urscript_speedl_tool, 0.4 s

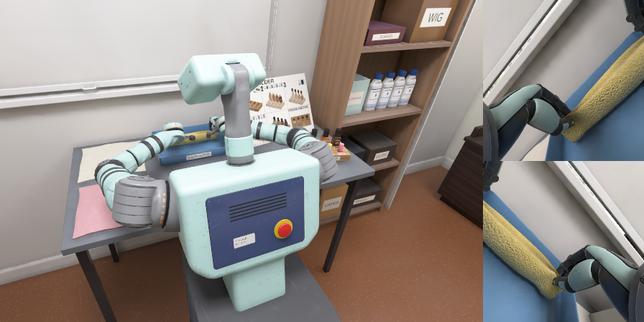R -108 647 1186, -18 89 43, -34 -47 82, 3, tips 13 32 105, 18 49 105, 4 46 106. L -288 647 1111, -18 89 43, 34 46 -82, 4, tips 12 -30 103, 16 -47 105, 4 -46 106. Base. Camera 707, 2 56 83, 100 -4 0

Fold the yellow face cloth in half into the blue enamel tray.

speedl(in_tool([-0.001, -0.081, 0.017, 0.17, -0.02, -0.01]), a=5) # right
rq_move(255) # right
set_thumb([0.000, 0.000, 0.000]) # right
set_index([0.000, 0.000, 0.000]) # right
set_middle([0.000, 0.000, 0.000]) # right
speedl(in_tool([0.000, 0.080, 0.016, -0.18, 0.00, 0.00]), a=5) # left
rq_move(255) # left
set_thumb([0.000, 0.000, 0.000]) # left
set_index([0.000, 0.000, 0.000]) # left
set_middle([0.000, 0.000, 0.000]) # left
set_base([0.000, 0.000, 0.000])
